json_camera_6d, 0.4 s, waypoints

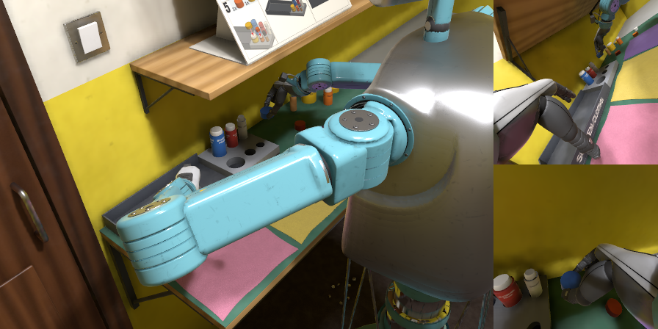R 64 -164 1408, -51 74 44, -16 -59 79, 21, tips 15 21 124, 15 70 125, 6 45 63. L -117 79 1079, 5 52 85, 12 84 -52, 96, tips 15 12 123, 21 -106 124, 4 -106 125. Base. Camera 813, -9 -80 -60
{"right": {"position": [0.064, -0.164, 1.408], "rotation": [-0.844, -0.331, -0.422, -0.164, -0.590, 0.791], "gripper": 0.021, "thumb": [0.015, 0.021, 0.124], "index": [0.015, 0.070, 0.125], "middle": [0.006, 0.045, 0.063]}, "left": {"position": [-0.117, 0.079, 1.079], "rotation": [0.991, -0.129, 0.023, 0.122, 0.845, -0.521], "gripper": 0.096, "thumb": [0.015, 0.012, 0.123], "index": [0.021, -0.106, 0.124], "middle": [0.004, -0.106, 0.125]}, "base": [0.000, 0.000, 0.000]}

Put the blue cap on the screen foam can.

{"right": {"position": [0.030, -0.162, 1.352], "rotation": [-0.845, -0.330, -0.421, -0.164, -0.589, 0.791], "gripper": 0.006, "thumb": [0.017, 0.047, 0.117], "index": [0.019, 0.045, 0.117], "middle": [0.006, 0.045, 0.063]}, "left": {"position": [-0.117, 0.079, 1.079], "rotation": [0.991, -0.129, 0.023, 0.122, 0.845, -0.521], "gripper": 0.096, "thumb": [0.015, 0.012, 0.123], "index": [0.021, -0.106, 0.124], "middle": [0.004, -0.106, 0.125]}, "base": [0.000, 0.000, 0.000]}
